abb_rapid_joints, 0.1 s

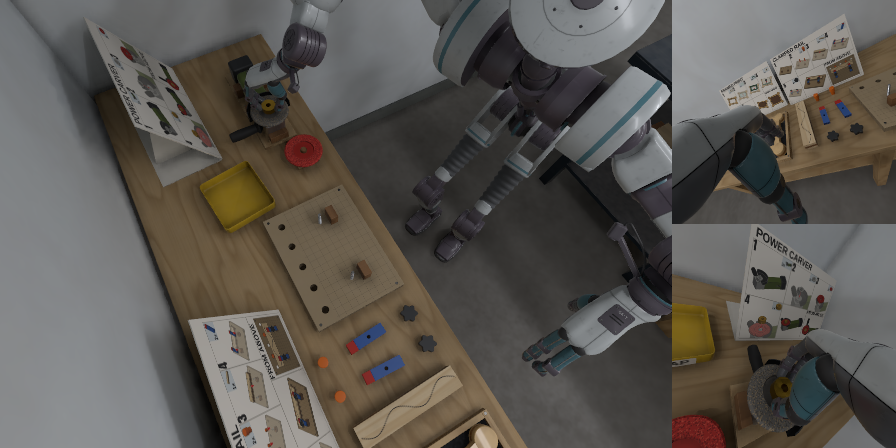R joints 31 128 -15 133 -113 63 -68, 537 -522 978, 0 -2 -100, 54 -84 2, 33, tips 22 30 153, 34 83 154, 8 83 154. L joints 72 74 -4 133 77 -100 42, 550 383 1121, 0 0 -100, -100 0 0, 119, tips 21 14 152, 30 -130 154, 6 -130 154. Torso joints 358. Base. Camera 925 154 1868, -28 -27 -92, -72 69 1
T_ROB_R: MoveAbsJ [31.0,127.5,-14.8,133.0,-112.8,62.9,-67.6], vmax, fine, tool0;
T_ROB_R: g_MoveTo 32.9;
T_ROB_R: Set_thumb [22.1,29.6,152.9];
T_ROB_R: Set_index [33.8,82.9,153.9];
T_ROB_R: Set_middle [8.1,83.1,153.8];
T_ROB_L: MoveAbsJ [72.0,73.8,-3.7,132.5,77.4,-100.0,42.4], vmax, fine, tool0;
T_ROB_L: g_MoveTo 119.0;
T_ROB_L: Set_thumb [21.4,13.5,151.9];
T_ROB_L: Set_index [29.9,-129.6,153.6];
T_ROB_L: Set_middle [5.8,-130.1,154.5];
Set_torso [358.2];
Set_base [0.0,0.0,0.0];

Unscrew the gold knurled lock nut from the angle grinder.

T_ROB_R: MoveAbsJ [40.9,127.4,-26.9,133.5,-119.2,44.0,-89.1], vmax, fine, tool0;
T_ROB_R: g_MoveTo 20.4;
T_ROB_R: Set_thumb [21.1,29.6,152.9];
T_ROB_R: Set_index [33.8,83.9,153.9];
T_ROB_R: Set_middle [8.1,84.0,153.8];
T_ROB_L: MoveAbsJ [72.3,73.7,-4.1,132.4,77.2,-100.2,42.3], vmax, fine, tool0;
Set_base [0.1,0.1,0.0];
